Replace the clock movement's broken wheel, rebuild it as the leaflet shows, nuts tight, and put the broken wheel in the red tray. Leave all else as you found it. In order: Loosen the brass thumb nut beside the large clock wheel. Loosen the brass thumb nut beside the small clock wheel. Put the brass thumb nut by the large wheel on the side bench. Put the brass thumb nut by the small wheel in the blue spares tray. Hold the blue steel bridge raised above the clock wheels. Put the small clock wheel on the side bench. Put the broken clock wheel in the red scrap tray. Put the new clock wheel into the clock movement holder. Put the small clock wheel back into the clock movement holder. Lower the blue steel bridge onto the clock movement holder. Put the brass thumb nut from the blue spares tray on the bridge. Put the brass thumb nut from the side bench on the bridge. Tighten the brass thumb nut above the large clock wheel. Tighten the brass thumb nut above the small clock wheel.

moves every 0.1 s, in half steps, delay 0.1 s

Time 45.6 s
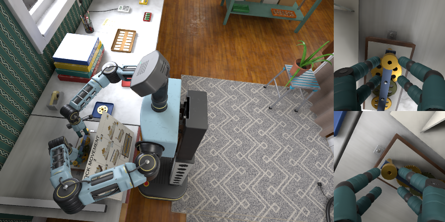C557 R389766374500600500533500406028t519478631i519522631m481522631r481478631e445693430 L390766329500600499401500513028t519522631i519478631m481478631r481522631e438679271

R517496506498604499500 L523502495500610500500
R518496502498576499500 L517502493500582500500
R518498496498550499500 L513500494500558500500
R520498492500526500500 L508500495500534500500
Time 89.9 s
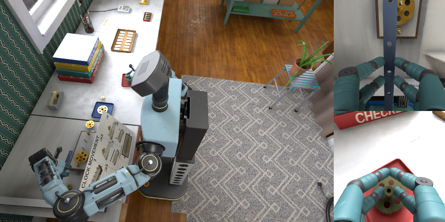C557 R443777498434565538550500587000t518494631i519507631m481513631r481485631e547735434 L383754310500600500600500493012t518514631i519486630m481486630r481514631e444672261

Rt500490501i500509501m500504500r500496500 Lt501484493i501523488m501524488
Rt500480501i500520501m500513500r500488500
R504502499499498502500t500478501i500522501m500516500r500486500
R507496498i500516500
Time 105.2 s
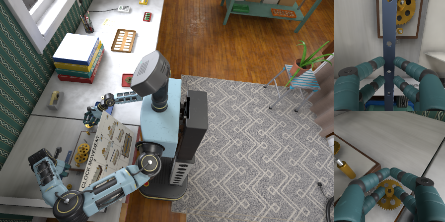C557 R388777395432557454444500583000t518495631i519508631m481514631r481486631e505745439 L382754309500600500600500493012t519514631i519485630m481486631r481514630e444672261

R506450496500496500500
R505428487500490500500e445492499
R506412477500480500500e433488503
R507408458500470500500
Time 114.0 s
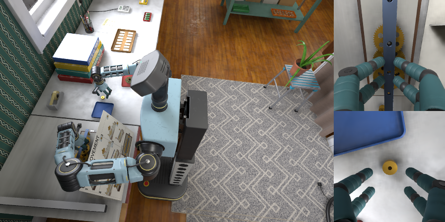C557 R402783458500600500405500532052t518466631i519534631m481534631r481466631e484719466 L392769350500600500600500493012t518514631i519485630m481486631r481513630e433679289

L509510499
hold
hold
hold
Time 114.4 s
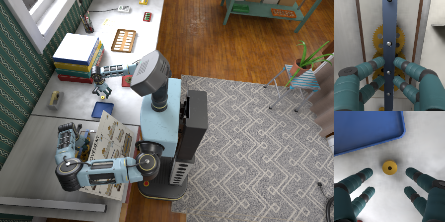C557 R402783458500600500405500532052t518466631i519534631m481534631r481466631e484719466 L392770350500600500600500493012t518514631i519486630m481486631r481513630e433680290

hold
R504498495
L510502497
hold
L510502495
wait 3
Re456494476 L510500497
R504496495499498502500e453476489
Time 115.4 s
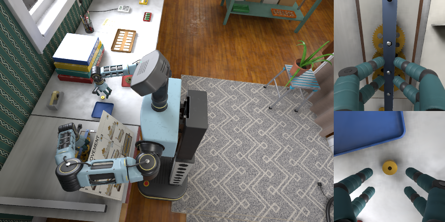C557 R402783458500600500405500532052t518466631i519534631m481534631r481466631e484719466 L392770350500600500600500493012t518514631i519485630m481485631r481513630e433680289

R502496494e448458498
R504496495e444448501
Re443448499
Re443450492
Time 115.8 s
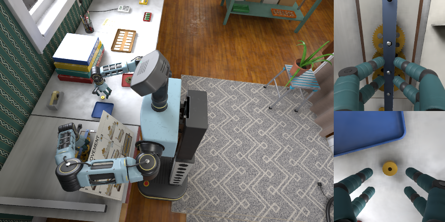C557 R402783458501600500405500532052t518466631i519534631m481534631r481466631e481710471 L392770350500600500600500493012t518514631i519485630m481485631r481513630e433680289

R505496493e441454487
Re440456483
Re440462478
R507496492e437462475
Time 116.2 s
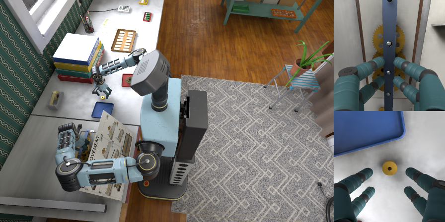C557 R402783458500600500405500532052t518466631i519534631m481534631r481466631e478700474 L392770350500600500600500493012t518514631i519485630m481485631r481513630e433680289

Re435460473
hold
R508496495501498498500
hold
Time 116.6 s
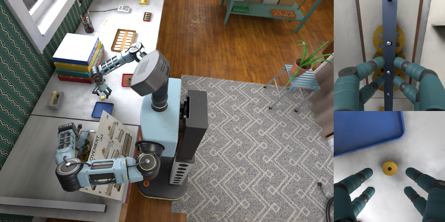C557 R401783458499600500405499532052t518466631i519534631m481534631r481466631e476693474 L392770350500600500600500493012t518514631i519485630m481485631r481513630e433680289

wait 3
R507500492 Lt501493498i500513495m500513495r500487495
Lt499500500i500501500m500501500r500501500
Lt500502500i500498500m500498500r500502500
L510500497498500499500t500504500i500496500m500496500r500504500
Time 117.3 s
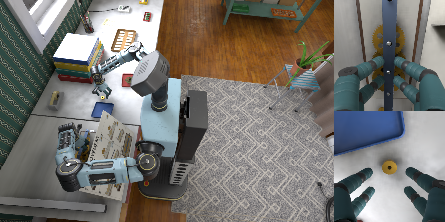C557 R402783458500600500405500532052t518466631i519534631m481534631r481466631e475693474 L392770350500600500600500493014t518515631i519484631m481484631r481515631e433680289

L510494497t500511500i500490500m500490500r500510500
L510484497t500519500i500481500m500481500r500519500
L509470493t501515500i500485500m500485500r500515500
L507460481500502500500i500491500m500491500
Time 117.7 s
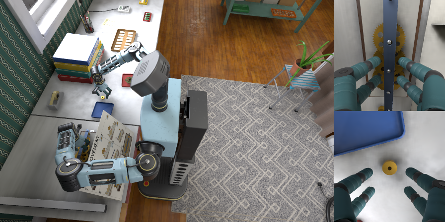C557 R402783458501600500405501532052t518466631i519534631m481534631r481466631e475693474 L391768349500600499600500494047t518532631i519469631m481469631r481530631e433679289

L503456456e502496490
L500460430e506494470
L497472401501504498500r500501500e509498458
L495486379
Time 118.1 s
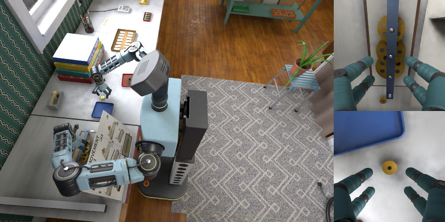C557 R402783458501600500405501532052t518466631i519534631m481534631r481466631e475693474 L390761340499600500600501494052t519534631i519466631m481466631r481533631e435674280

L493494366
L493500361498504499500
L490508362498506499500
L490522367e515528469
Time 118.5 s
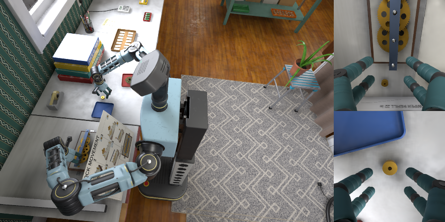C557 R402783458501600500405501532052t518466631i519534631m481534631r481466631e475693474 L387760321500600500600500493052t519534631i519466631m481466631r481534631e441674265

L489540377499506497500
L489556390
L490572409498506499500
L493582430
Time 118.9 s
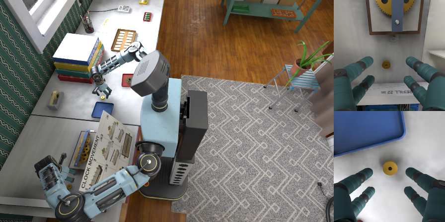C557 R402783458500600500405500532052t518466631i519534631m481534631r481466631e475693474 L384767301501600501599499490052t519534631i519466631m481466631r481534631e446678258

L498582453498504499500
L502574471
L505556485
L508538495
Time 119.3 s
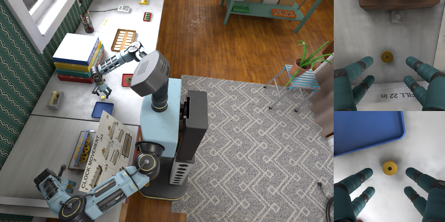C557 R402783458500600500405500532052t518466631i519534631m481534631r481466631e475693474 L382780293502600500599498488052t519534631i519466631m481466631r481534631e445685259

L511520500
hold
L513504505
L514502507500504500500
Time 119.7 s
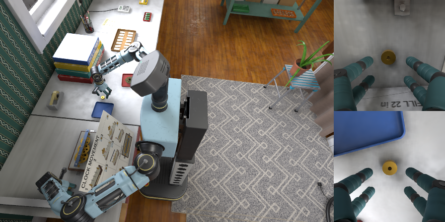C557 R402783458500600500405500532052t518466631i519534631m481534631r481466631e475693474 L381784292501600500599499489052t519534631i519466631m481466631r481534631e445686260

L514500507
hold
R506504494t500512500i500488500m500488500r500512500 L514504507t500488500i500512500m500512500r500488500
R505510491499498502500 L514512509
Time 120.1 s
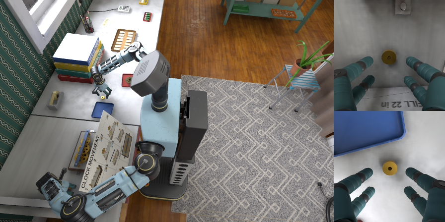C557 R402783458501600500405501532047t518468631i519532631m481532631r481468631e475693474 L381784292501600500599499489047t519532631i519468631m481468632r481532631e445687260

R506516489t500512500i500488500m500488500r500512500 L515518512500504500500t500488500i500512500m500513500r500488500e474528550
R503516491t500511500i500488500m500488500r500512500 L513518511t500489500i500512500m500512500r500488500
R505514493t500503499i500495499m500495499r500506499 L514514509t500496499i500506499m500506498r500495499
Rt500507497i500489496m500489496r500511496 Lt500496500i500504500m500505500r500497500
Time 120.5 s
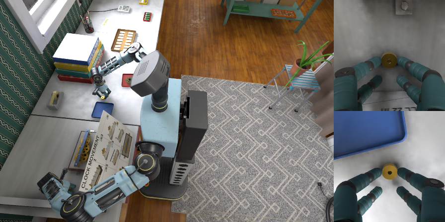C557 R401785457500600500405500532022t518481631i519519631m481517631r481483631e474694473 L381787292500600500599500488021t519519631i519481631m481483631r481518631e444687261

Rt500511495i500484493m500484493r500516493 Lt500495498i500506498m500505498r500496498
Ri500483493m500485493r500515493 Lt500490497i500513495m500512496r500489496
Rt500512496i500483493m500489495r500511495 Lt500487495i500520492m500518492r500483493
Rm500494498r500506498 Lt500487495i500520492r500485494
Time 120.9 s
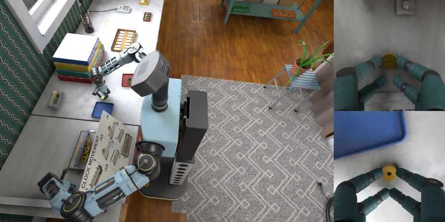C557 R401786457500600500405500532019t518483630i519517630m481506626r481494626e474694473 L381787292500600500599500488019t519517631i519482631m481493627r481508627e444687262

Ri500483494 Lt500487495i500521492m500509496
hold
hold
hold
R506494496 L514494507
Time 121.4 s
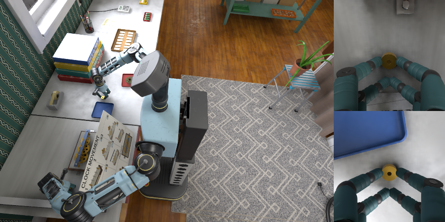C557 R401786457500600500405500532019t518483630i519518630m481506627r481494627e474694473 L381787292500600500599500488018t519517631i519482631m481495627r481507627e444687262

R506484494 L514486507500502500500
R505468487500494500500 L516468510500494500500
R504454476500490500500i500481492 L521452512500482500500
R501440456500480500500 L527436520500460500500
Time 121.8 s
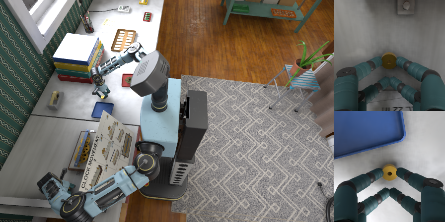C557 R401783457500600500405500531019t518483630i519518631m481506627r481494627e475693474 L381784292499600500600501491018t519517631i519482631m481495627r481507627e444685260

R499432432500470500500 L532424530501438498500e487474519
R493430408500460500500 L536418543501414498500e481470523
R491432390500452500500 L539420552501398498500e482470527
R490436380501448498500 L543430562501386498500e477474534
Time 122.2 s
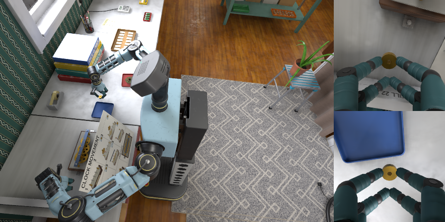C557 R399772446499600500401499516019t518483630i519518630m481506627r481494627e472689473 L384772297499600500596501529018t519517631i519482631m481495627r481507627e446678257

R490442373501448498500 L545440571501382498500e472478543
R492452369501448498500e413496422 L543456581501378498500e462486559
R490464367500452500500e412500413 L540472584501378498500e457496567
R489476364500454500500e413504405 L535488585501382498500e453502572
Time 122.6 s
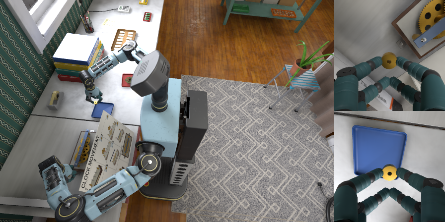C557 R397763426500600500401500487019t518483630i519518630m481506627r481494627e463687466 L389762309499600500557501582018t519517631i519482631m481495627r481507627e445672260

R491488361498456499500e413512392 L530498581501390498500
R491494359498458499500 L524506568500410500500
R491498359498458499500 L519510554500430500500
R494500364499460502500 L514512533500456500500
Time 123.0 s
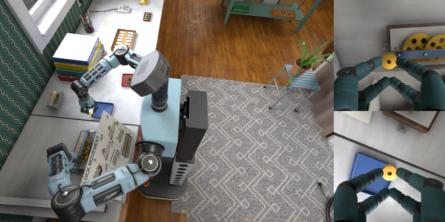C557 R394761403500600500407500462019t518483630i519518630m481506627r481494627e453687453 L394762322500600500502500600018t519517631i519482631m481495627r481507627e441670267

R495502373499462502500 L509510516500476500500
R498506393499468502500 L507508505
R501508415499474502500
R504510446
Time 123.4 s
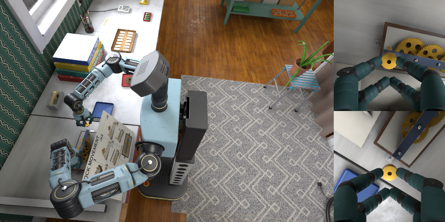C557 R392761384500600500417501445019t518483630i519518630m481506627r481494627e446688439 L394763325500600500487500599018t519517631i519482631m481495627r481507627e440671269

R508510471497490501500
R511508487t500510497
hold
hold
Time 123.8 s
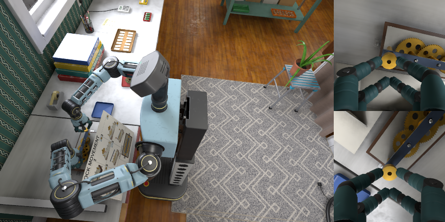C557 R391763379500600500419500441019t518483630i519518630m481506627r481494627e445689436 L394764325500600500487500599018t519517631i519482631m481495627r481507627e440671269

R513500494
hold
hold
R515500495 L504502499
R515502495
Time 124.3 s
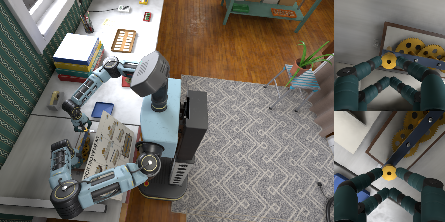C557 R391763379500600500419499441019t518483630i519518630m481506627r481494627e445689436 L394764325500600500487500599018t519517631i519482631m481495627r481507627e440671269

R515504495 L504506499
R515508493 L503508499
R515510493 L503510499
R515510493 L505510498
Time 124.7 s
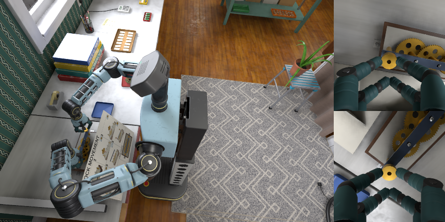C557 R391765379500600500419500441019t518483630i519518630m481506627r481494627e445690436 L394765325500600500487500599018t519517631i519482631m481495627r481507627e439672269

R515508493500496500500 L505508498
R515504493500498500500
R517502495500510500500 L506504496499512502500
R518500498500530500500 L505502493499532502500
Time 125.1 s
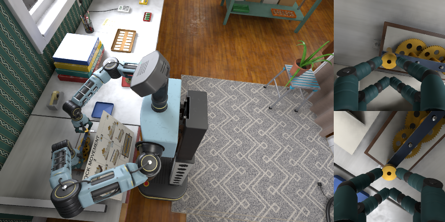C557 R391766379500600500418500443019t518483630i519517630m481506627r481494627e445690436 L394766325500600500488500599018t519517631i519482631m481495627r481507627e439672269

R523502500500568500500 L503500486497572501500e489524519
R529502502500606500500 L500500481498610499500e489526517
R532502501500634500500 L497500478498636499500e490528516
R532502499500646500500 L493500478500646500500e489526517
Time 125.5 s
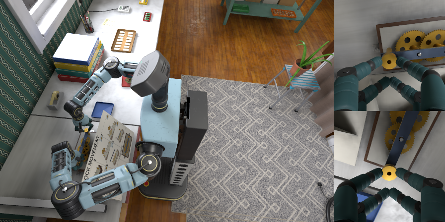C557 R393766380500600500401500490019t518483630i519517630m481506627r481494627e446691438 L394766323500600500538500592018t519517631i519482631m481495627r481507627e440673267

R532502494500648500500 L488500481500650500500
R531502490500650500500 L485500484500650500500t500488496i500521491
R526502486500650500500 L483500489497650501500
R523502483500650500500 L481500493497650501500e480534537
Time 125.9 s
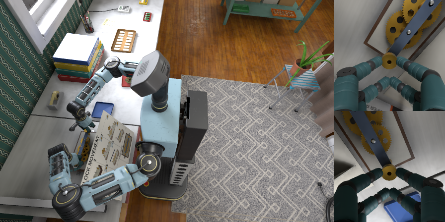C557 R397766378500600500435499576019t518483630i519518630m481506627r481494627e447692439 L391766320500600500598500522018t519517631i519483631m481495627r481507627e441675266

R520502480500650500500 L483500500499652502500e475530546
R514502478500650500500 L483500507500652500500e476528549
R511502476500650500500 L487500512500652500500e473532552
R507502475500650500500 L489500517498652499500e473532556
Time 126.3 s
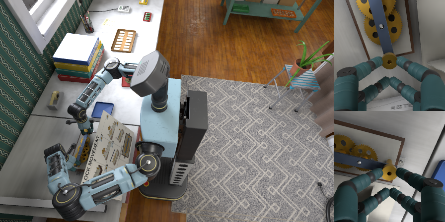C557 R398766375500600501504499600019t518483630i519518630m481506627r481494627e446693437 L387766320500600500586500450018t519517631i519483631m481495627r481507627e440676268

R502500475500648500500 L494500521498652499500e476536555
R498500476500648500500 L499500525500652500500e476532555
R495500477500648500500 L505500527500652500500e480534550
R495500479500648500500 L509500527500652500500e479526552
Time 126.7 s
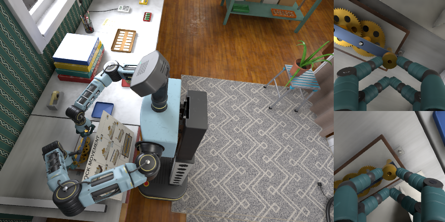C557 R396766372500600501578499563019t518483630i519518630m481506627r481494627e446695433 L385766324500600500519500402018t519518631i519483631m481495627r481507627e438678271

R493500483500648500500 L516502527500652500500e480530550
R492498487499646502500 L518500526500652500500e481526548
R493498491497646501500 L523500523500652500500e486524540
R494498494497646501500 L527500518500654500500e484524539
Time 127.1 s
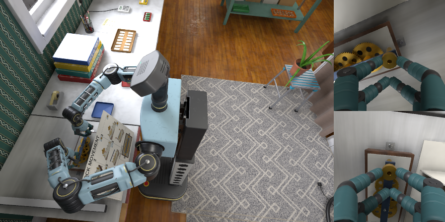C557 R393766371501600501599500483019t518483630i519517630m481506627r481494627e445697430 L386766327500600499439499421018t519517631i519483631m481495627r481507627e437679273

R497498497497646501500 L529500513500652500500e486524533
R500498500497646501500 L529502508498652499500e490522528
R503496503497644501500 L529500502498652499500
R506496506497642501500 L530502498498650499500
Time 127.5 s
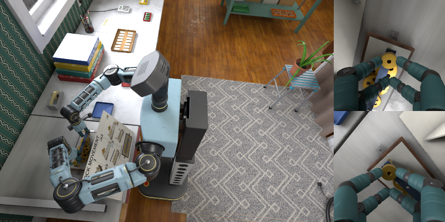C557 R389766374500600500543500410019t518482630i519517630m481506627r481494627e446698430 L390766329500600499400500505018t519517631i519482631m481495627r481507627e438679272

R511498506498626499500 L527502495500634500500
R513498505498606499500 L522500493500612500500e491518520
R515496501497576501500 L518500492500582500500
R516496497497552501500 L513500494498556499500
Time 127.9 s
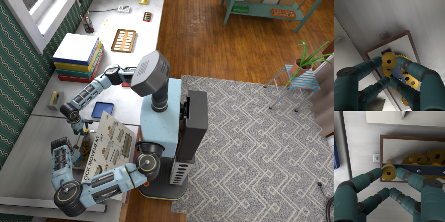C557 R389766376500600500487500401019t518482630i519517630m481506627r481494627e446700432 L392766328499600500419499559018t519517631i519482631m481495627r481507627e439680270

R515496493497528501500 L508500495498532499500
hold
hold
hold
